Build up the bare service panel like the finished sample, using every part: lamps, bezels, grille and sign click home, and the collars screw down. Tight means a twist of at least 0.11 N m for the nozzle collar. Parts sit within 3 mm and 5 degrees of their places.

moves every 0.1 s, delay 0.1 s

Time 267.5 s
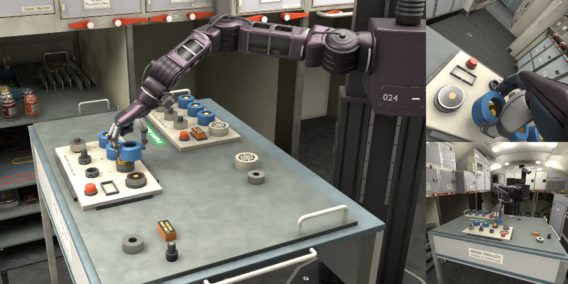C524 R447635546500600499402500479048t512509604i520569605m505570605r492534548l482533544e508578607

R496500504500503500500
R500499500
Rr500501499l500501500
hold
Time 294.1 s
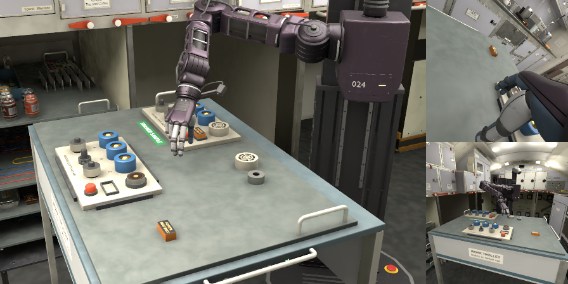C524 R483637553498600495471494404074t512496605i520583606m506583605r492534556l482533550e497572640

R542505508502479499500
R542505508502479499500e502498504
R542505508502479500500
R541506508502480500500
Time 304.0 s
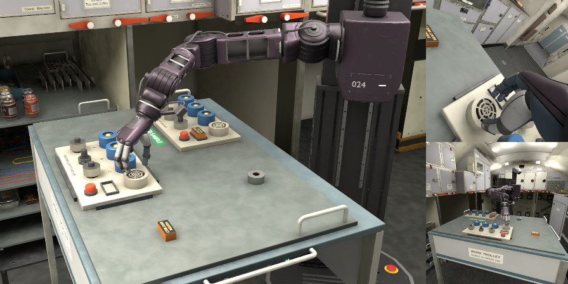C524 R454639529500600500428500431039t513514605i520565606m505565605r491534555l482533550e491591610

R496492511500512500500
R494491515500516500500t500498500
R492495516500517500500
R493502515500516500500
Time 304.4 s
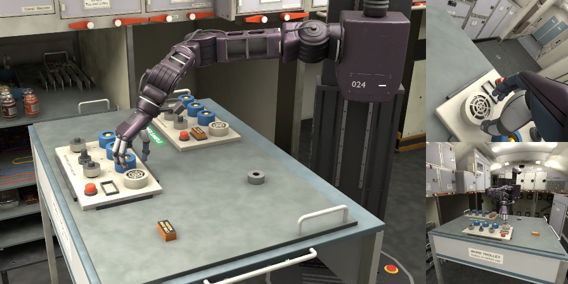C524 R452637533500600500419500441043t513511605i520567606m505567605r491534555l482533550e491590612

R494506514500515500500
R497505509500510501500
hold
R501500500
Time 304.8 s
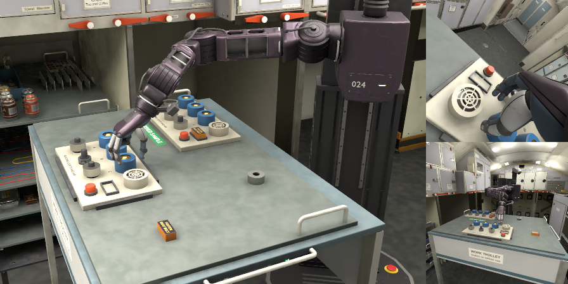C524 R449639538500600500409500458043t513511605i520567606m505567605r491534555l482533550e491589613

hold
hold
R501499500 B503502500
B510507500
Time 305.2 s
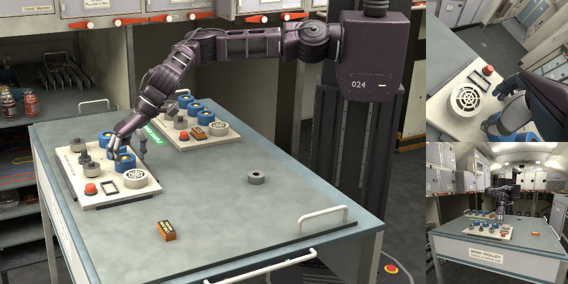C524 R449639538499600500409499458043t513511605i520567606m505567605r491534555l482533550e491589613

B521514500
B531521500
R502500496501500500500 B540527500
B547531500
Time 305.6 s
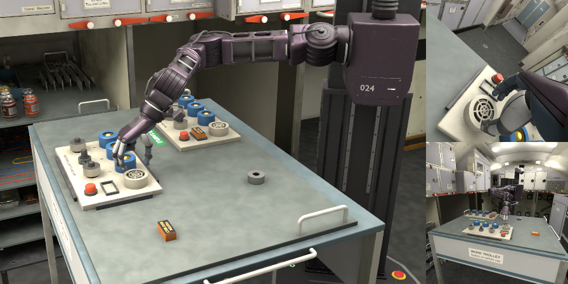C524 R455639527500600500409499458043t513511605i520567606m505567605r491534555l482533550e495589604

B551534500
B552534500
B551534500
B547532500
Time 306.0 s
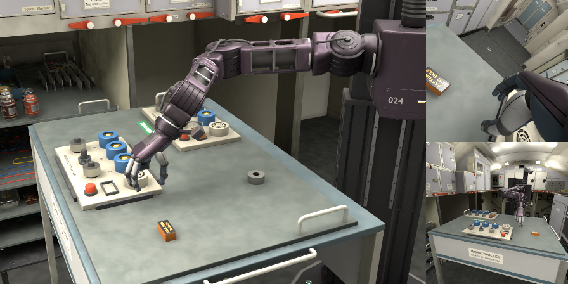C524 R466638502500600500409500458043t513511605i520567606m505567605r491534555l482533550e506589581

B542528500
B535523500
B525517500
B514510500
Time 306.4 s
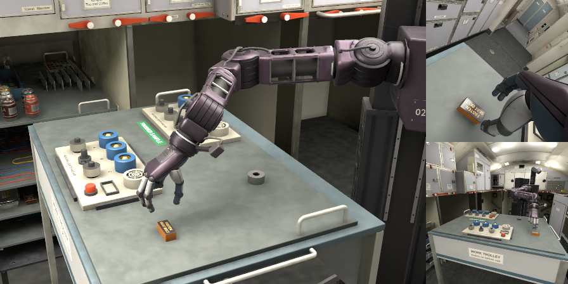C524 R475639483500600501409500458043t513511605i520567606m505567605r491534555l482533550e516589560

hold
hold
hold
hold
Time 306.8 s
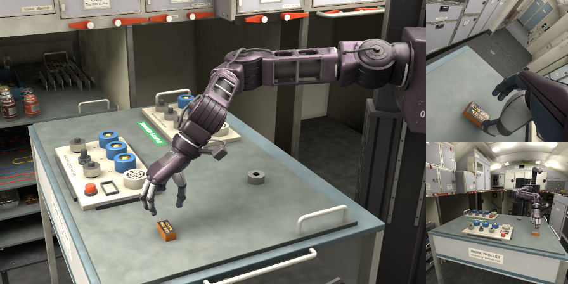C524 R475639482500600500409500458043t513511605i520567606m505567605r491534555l482533550e518589557

hold
hold
hold
R501517500t500504500i500496500m500496500
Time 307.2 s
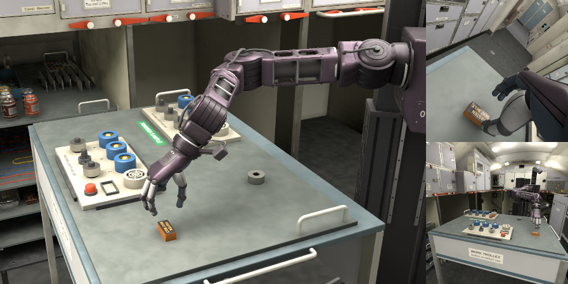C524 R476639482500600500409500458043t513511605i520567606m505567605r491534555l482533550e518589557

R501533500t500506500i500495500m500495500
R502534500i500494500m500495500
R501522500t500505500i500494500m500495500
R502510500t500504500i500493500m500495500
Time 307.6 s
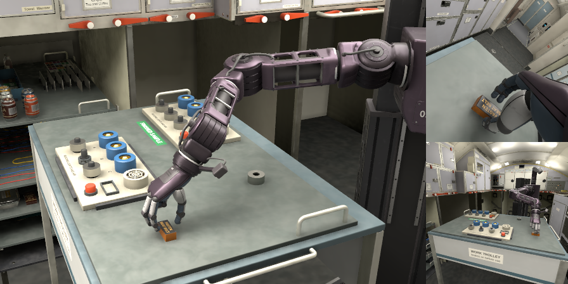C524 R476649481500600500409500458033t513516605i520561606m505562605r491534555l482533550e518592555

R501503500t500504500i500493500m500495500
Rt500504500i500493500m500495500
Rt500505500i500493500m500494500
Rt500500499i500498500m500494500
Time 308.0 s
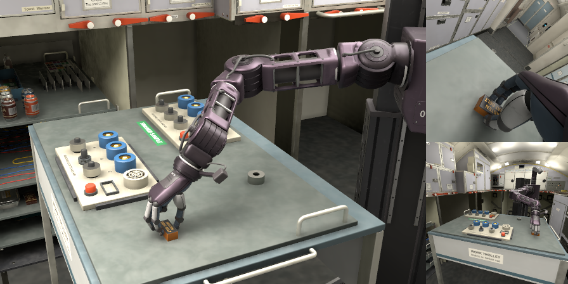C524 R476651481500600500409500458022t513520605i520554606m505556606r491534555l482533550e518593555

Rt500503499i500496499m500499499
Rt501511498i499494498m500497498l501500499
R501498501t502518496i499491497m500495497r500500497l501500498
R498492504t502521494i498490496m499492497
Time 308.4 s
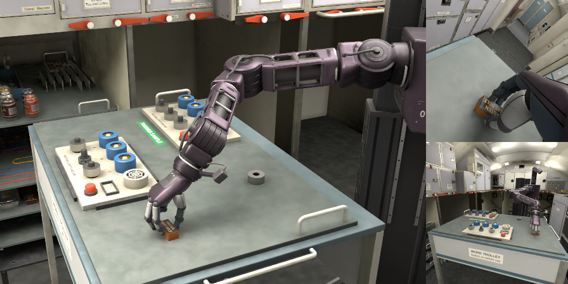C524 R476651481500600500409500458020t512520605i520552606m506554605r491534555l482533550e518593555

R494485508l501500498
R485482518t502520494i498489496m499491497r500500498l501500498
R476482528r500500498
R468484536r500500498l500500498
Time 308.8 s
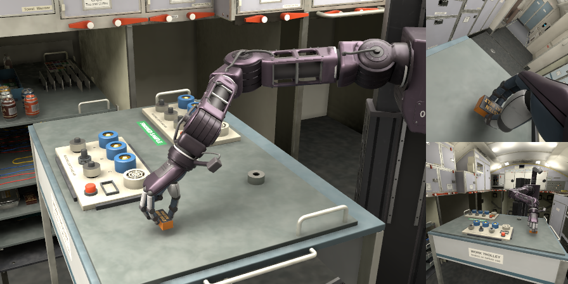C524 R472646486500600500409500458019t512521605i520552606m505554605r492534552l483533547e518590558

R465486540
R463488542r500500498l500500498
R463489542
R463490541
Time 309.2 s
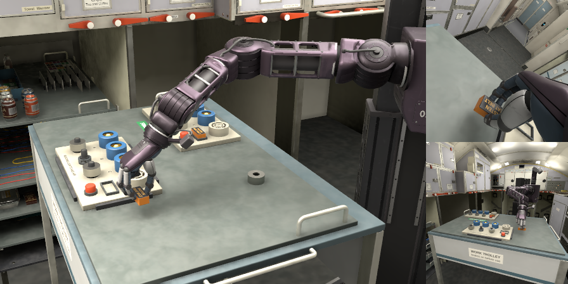C524 R457641502500600500409500458019t512521605i521552606m505554605r492534550l482533545e518584565

R463492542r500501498l500501499
R465496540500499500500
R470501535
R481511522
